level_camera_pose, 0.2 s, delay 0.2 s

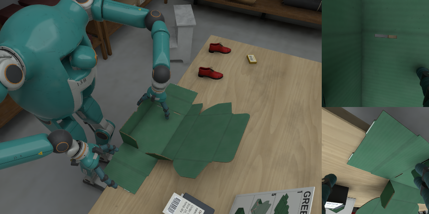R -184 791 405, 54 84 7, -15 1 99, 124, tips 0 -71 145, 12 70 147, -12 70 146. L -47 843 727, -17 98 8, 86 19 -47, 126, tips 0 75 145, 12 -73 147, -12 -75 146. Base. Camera 1674, -1 75 66, 100 1 0
R454698351554584507485501599124t500500500i500500500m500500500 L488711432483598508586519453126t500500500i500500500m500500500 B500500500

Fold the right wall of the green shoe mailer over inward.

R437712347561579507484503599124t500501500 L489713432482598509586520453126t500503500i500503501m500504502
